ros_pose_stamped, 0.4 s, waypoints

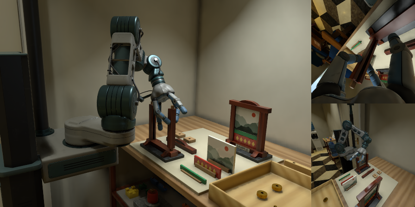R 397 -80 180, 1 -57 -82, 100 1 1, 17, tips 0 -17 156, 97 0 156, 0 19 157, -98 0 156. Camera -208 -904 482, 53 82 -22, 84 -54 1
pose: {position: {x: 0.3971, y: -0.0801, z: 0.1800}, orientation: {x: 0.671, y: 0.678, z: -0.210, w: 0.216}}
gripper: {position: 0.0172}
thumb: {thumb_x: 0.0000, thumb_y: -0.0168, thumb_z: 0.1565}
index: {index_x: 0.0972, index_y: 0.0000, index_z: 0.1557}
middle: {middle_x: 0.0000, middle_y: 0.0195, middle_z: 0.1569}
ring: {ring_x: -0.0977, ring_y: 0.0000, ring_z: 0.1559}

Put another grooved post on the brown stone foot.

pose: {position: {x: 0.3968, y: -0.0803, z: 0.1700}, orientation: {x: 0.672, y: 0.677, z: -0.209, w: 0.214}}
gripper: {position: 0.0025}
thumb: {thumb_x: 0.0000, thumb_y: 0.0043, thumb_z: 0.1445}
index: {index_x: 0.0969, index_y: 0.0000, index_z: 0.1558}
middle: {middle_x: 0.0000, middle_y: -0.0145, middle_z: 0.1330}
ring: {ring_x: -0.0983, ring_y: 0.0000, ring_z: 0.1555}
